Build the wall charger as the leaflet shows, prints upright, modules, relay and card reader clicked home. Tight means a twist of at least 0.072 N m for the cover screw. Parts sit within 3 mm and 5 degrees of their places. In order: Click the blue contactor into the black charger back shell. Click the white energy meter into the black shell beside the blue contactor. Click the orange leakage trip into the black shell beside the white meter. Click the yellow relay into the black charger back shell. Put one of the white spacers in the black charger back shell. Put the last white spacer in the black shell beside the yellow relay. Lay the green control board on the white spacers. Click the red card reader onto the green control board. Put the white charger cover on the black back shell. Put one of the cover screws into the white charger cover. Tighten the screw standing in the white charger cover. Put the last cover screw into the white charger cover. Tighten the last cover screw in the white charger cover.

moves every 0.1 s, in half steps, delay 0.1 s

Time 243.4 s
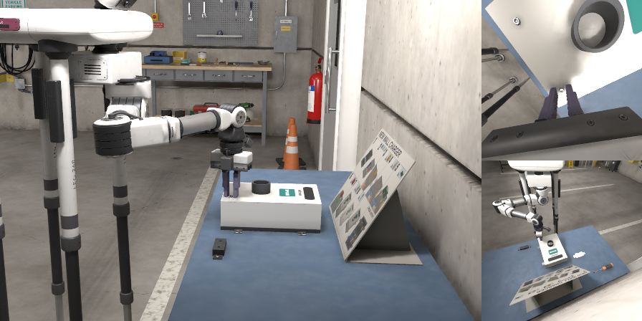C514 R494622634500600500599500486017e426567576

R500500500500382500500e500512500
R500500500500382500500
R500500500500382500500
R500500500499382498500
R500500500499382498500
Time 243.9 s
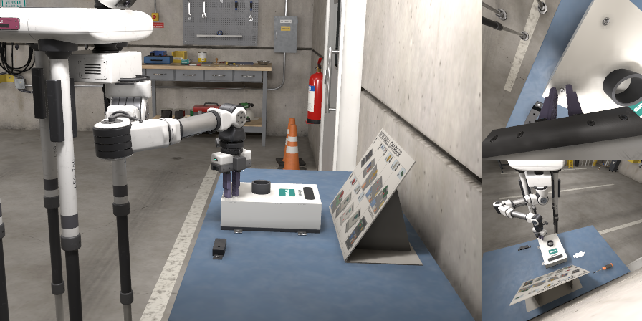C514 R494622634500600500570500571017e426569576

R500500500500382500500
R500500500500382500500e500506500
R500500500500382500500
R498500501500382500500
R500500500500384500500
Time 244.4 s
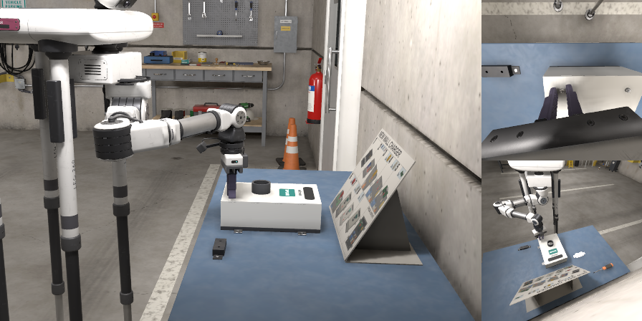C514 R494622634500600500463500593017e426569576

R500500500500384500500
R500500500500382500500
R500500500499382498500e497512500
R500500500499382498500
R500500500500382500500
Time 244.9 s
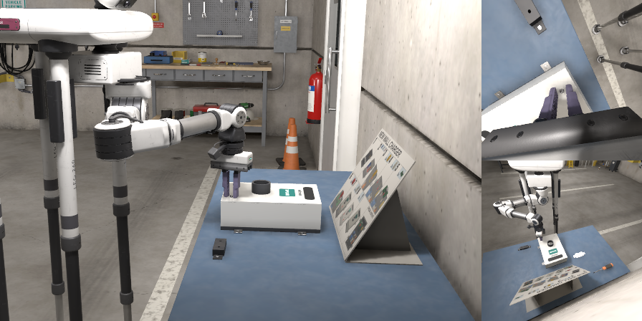C514 R494622634500600500403500525017e426570576

R500502500500382500500
R500500500500382500500e500504500
R500500500500382500500
R500500500500382500500
R500498500500384500500
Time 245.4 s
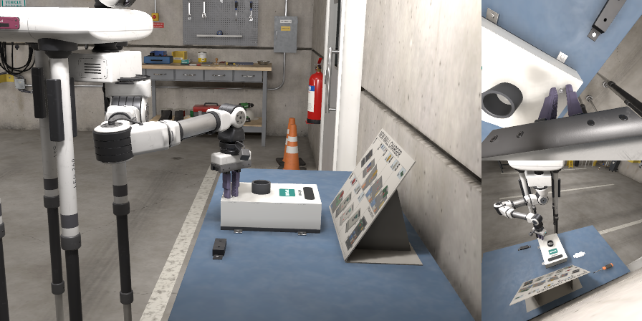C514 R494622634500600500438500421017e426571576

R500500500500384500500
R500500500499382498500e501508502
R500500500499382498500
R500500500500390500500
R500500500500428500500
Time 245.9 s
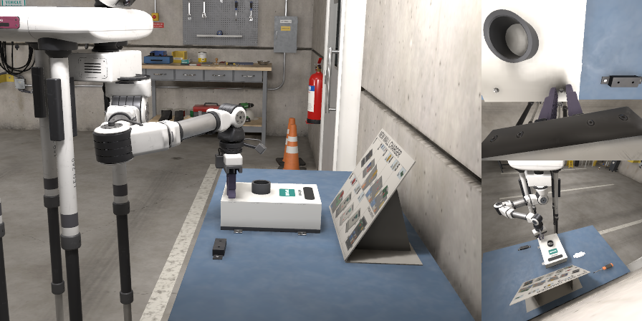C514 R494622634500600500536500407017e426571577

R500500500
hold
R500500500500500500483
hold
hold
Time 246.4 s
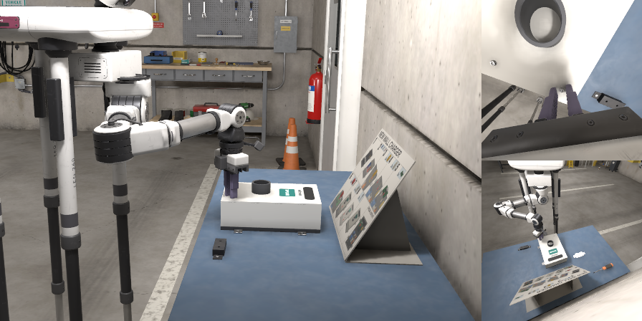C514 R494622634500600500556500417017e425571577

hold
hold
hold
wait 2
R500500500500548500500
R500500500500594500500
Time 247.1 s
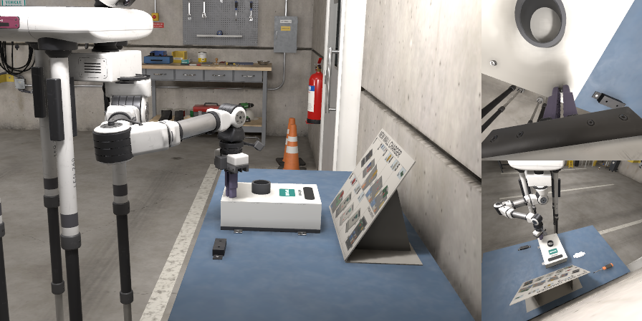C514 R494622635500600500546500411007e425571577

R500500500501616502500e504504502
R500500500501616502500
R500500497501618502500
R500500497500618500500
R500500497500618500500
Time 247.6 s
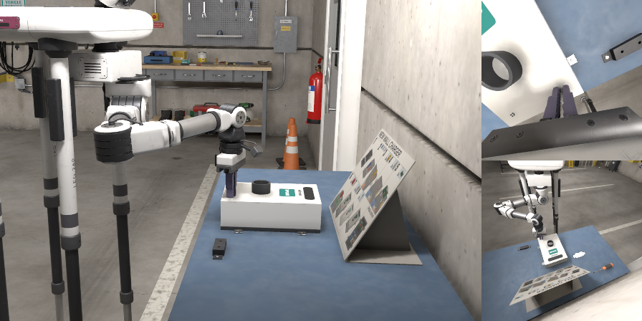C514 R494622635500600500456500410007e426571577

R500500497500618500500e501502502
R500500497500618500500
R500500497500618500500
R500500497500618500500
R498500497500618503500
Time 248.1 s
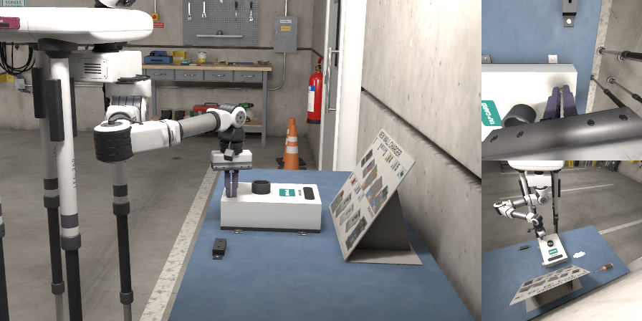C514 R494622635500600500400500504007e426570576

R498500497500618503500e500502500
R498500497500618503500
R498500497500618500500
R498500497500618500500
R498500497500618503500
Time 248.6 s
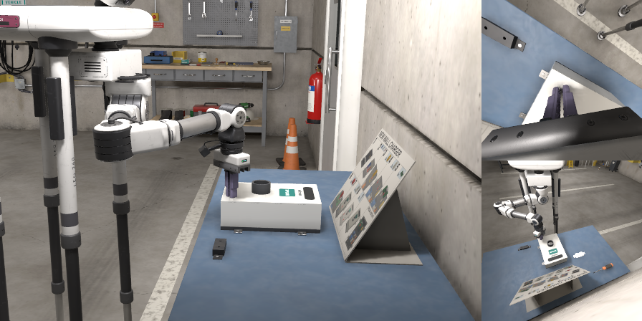C514 R494622635501600501444500583007e425570577

R498500497500618503500
R498500497500618503500
R496500498501618502500e498504501
R497500500501616502500
R497500500501616502500
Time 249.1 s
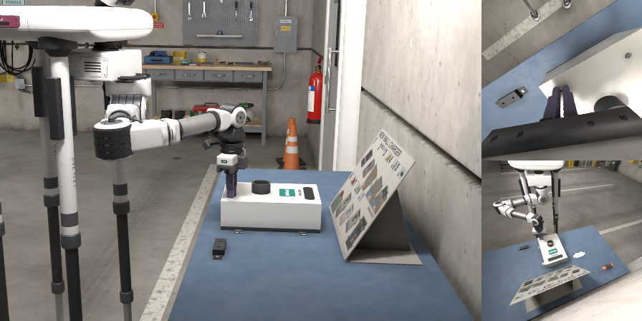C514 R494622634501600501553499585007e425570576

R497500500500618503500
R497500500500618503500
R497500500501618502500
R497500500501618502500e500498500
R497500500501618502500
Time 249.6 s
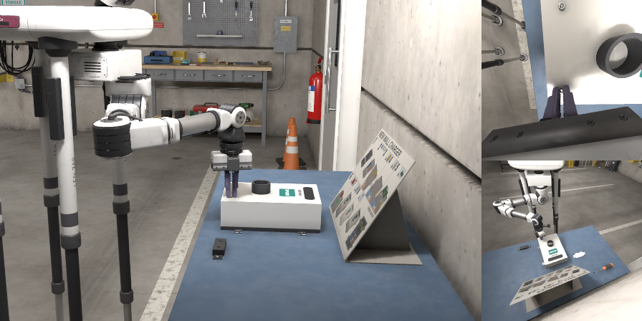C514 R494622634501600500600499507007e425568576

R499500498500610503510
R500500500500570503500
R500500500500528500500e502504499
hold
R500500500500500500500
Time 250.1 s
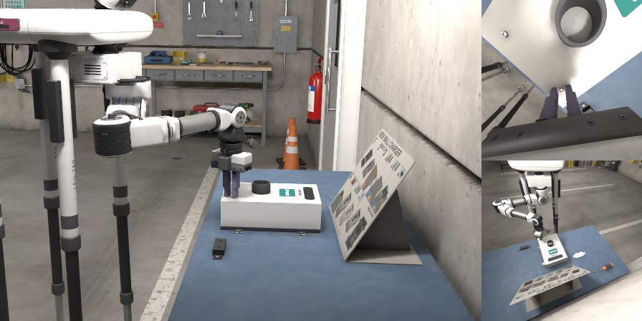C514 R494622634500600500585500447017e425567576

hold
R500500500500492500500
R500500500500456500500
R500500500500418500500
R500500500500396500500
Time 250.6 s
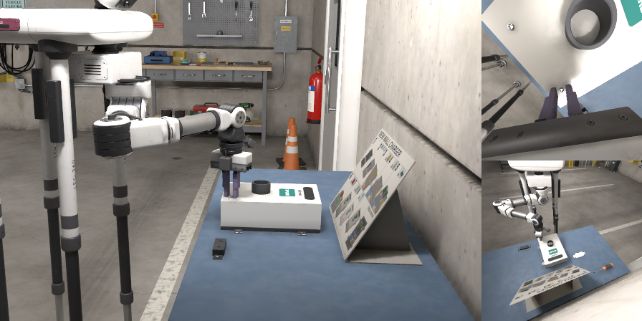C514 R494622634500600500596500474017e425568576

R500500500500390500500e500508500
R500500500500390500500
R500500500499390498500
R500500500499390498500
R500500500499390498500e501506502
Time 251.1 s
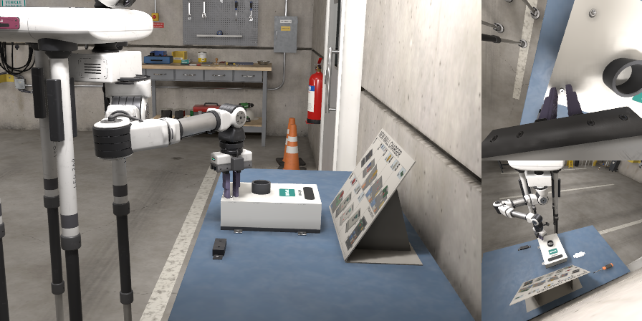C514 R494622634500600500582500557017e425569576

R500500500500390500500
R500500500500390500500
R500500500500390500500
R500500500499390498500e500508500
R500500500499390498500
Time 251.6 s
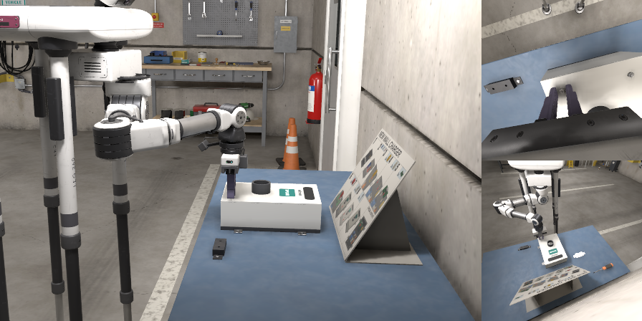C514 R494622634500600500488500599017e426569576

R500500500500390500500
R500498500500390500500
R500500500500390500500
R500500500500390500500
R500500500500390500500e500510500
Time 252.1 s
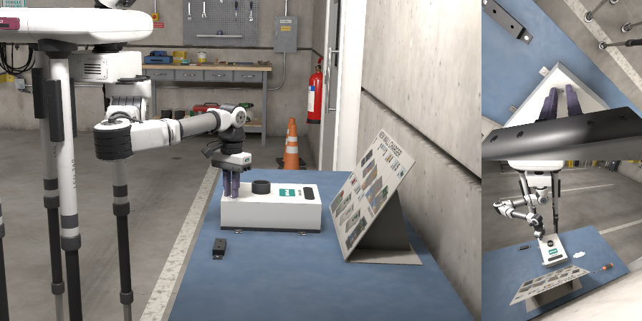C514 R494622634500600500411500546017e426570576

R500500500500390500500
R500500500499390498500
R500500500499390498500
R500500500500390500500
R500500500500390500500e500506500
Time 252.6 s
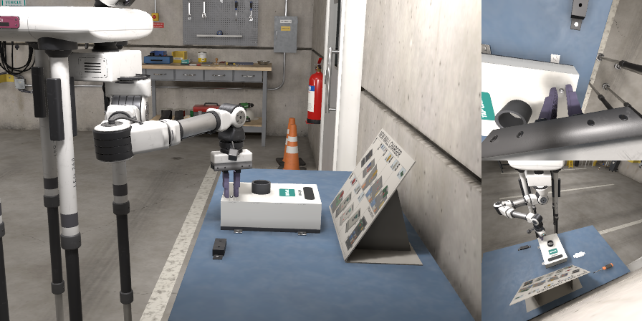C514 R494622634500600500413500452017e426570576

R500500500500398500500
R500502500500434500500
R500502500500474500500
hold
hold
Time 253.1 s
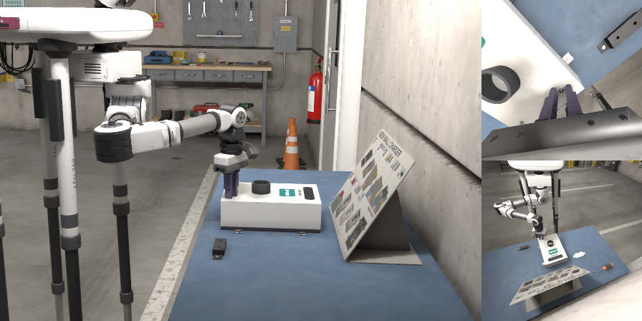C514 R494623634500600500446500416017e426571576

R500500500500500500483
hold
hold
hold
R499500498
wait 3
R499500498500544500500
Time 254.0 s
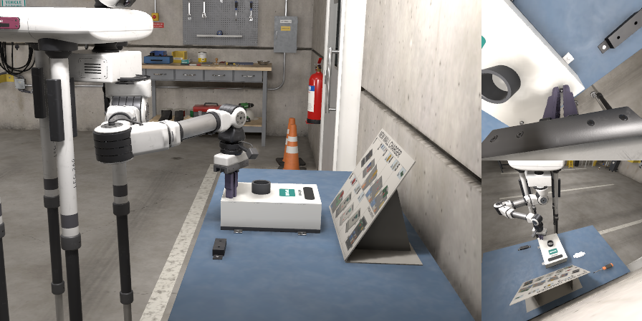C514 R494623635500600500446500416008e426571577

R499500498500588500500
R499500498500610500500e501500502
R499500498501610502500
R499500498501610502500
R499500498501612502500
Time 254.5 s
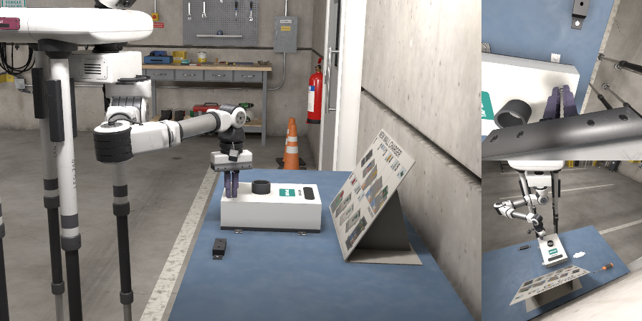C514 R494623635500600501403500478008e426571576

R499500498498612501500e503500500
R499500498498612501500
R499500498500612503500
R499500498501610502500
R499500498501610502500e497502500
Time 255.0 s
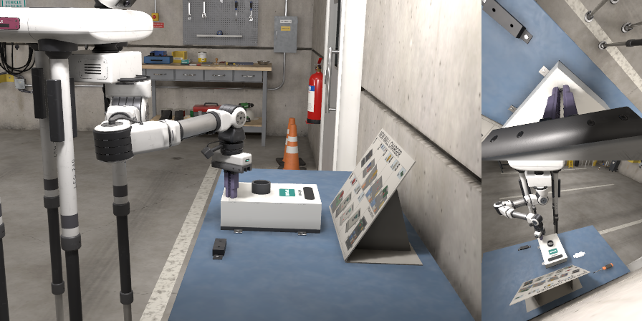C514 R494623635500600500428500569008e426571576

R499500498500610500500
R499500498500610500500
R499500498501610502500
R499500498501610502500
R499500498501610502500
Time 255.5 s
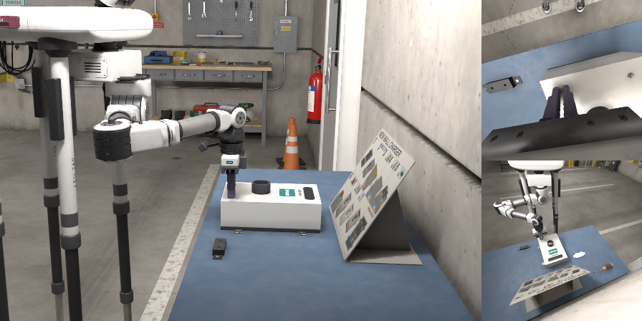C514 R494623635500600501526499597008e425570576

R499500498500612503500e502500499
R499500498498612501500
R499500498498612501500
R499500498500610500500e497498500
R499500498501610502500
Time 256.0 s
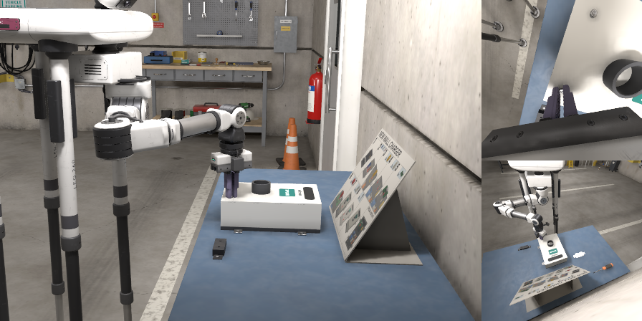C514 R494623635501600500595499532008e425569576

R499500498501610502500
R499500498501612502500
R498498501500604500500e500500500
R498496501500568500500
R500494500
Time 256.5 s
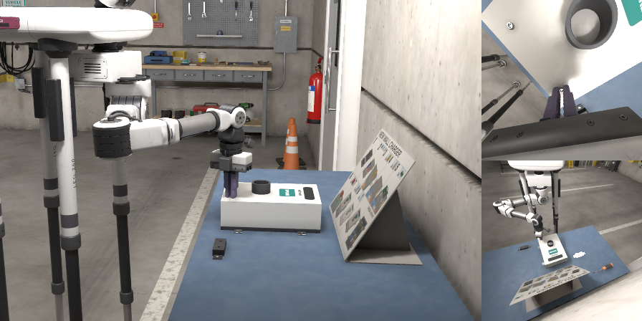C514 R494622634500600500586500449007e425569576

hold
hold
R500494500500500500513
hold
hold
hold
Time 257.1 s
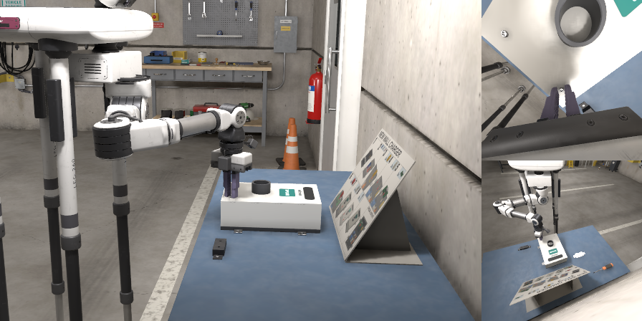C514 R494622634500600500585500447020e425568576

hold
hold
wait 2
R500486500
R500468500500498500511
R500446500500488500500
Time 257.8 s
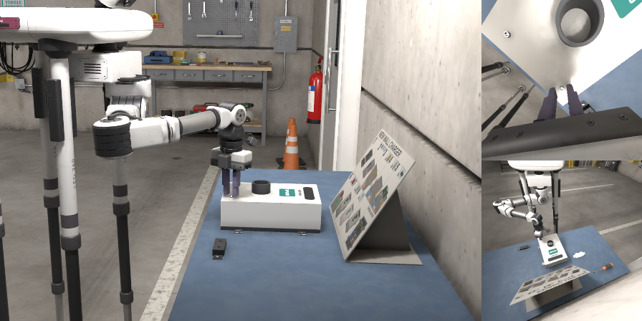C514 R494619634500600500585500448020e425567576

R500432500500478500524e501454502
R500424500500468500500e502436506
R500422500500464500519e493420508
R500426500500466500500e497436510
R500432500500470500505e500460507
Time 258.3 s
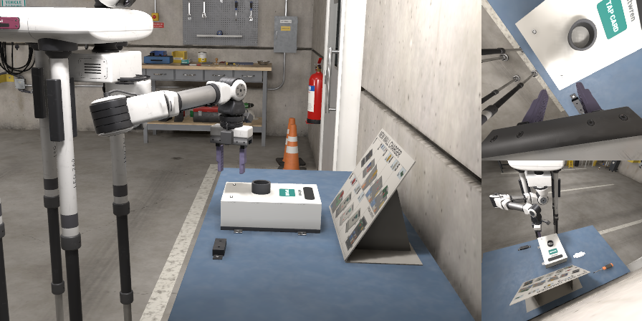C514 R494602634500600500595500469055e425555577

R500448503500476500500e498472504
R500464500500484500500e498470507
R500482500500492500500e495480504
hold
hold
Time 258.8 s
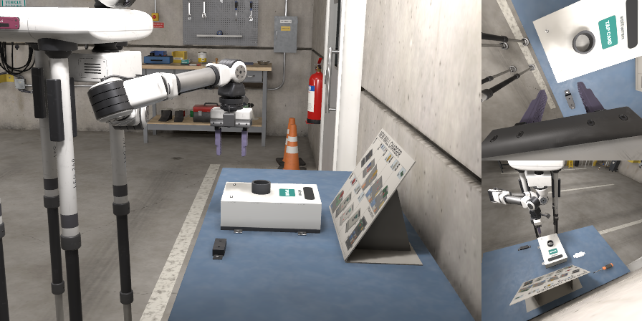C514 R494591634500600500599500484060e424546579

hold
hold
hold
hold
hold
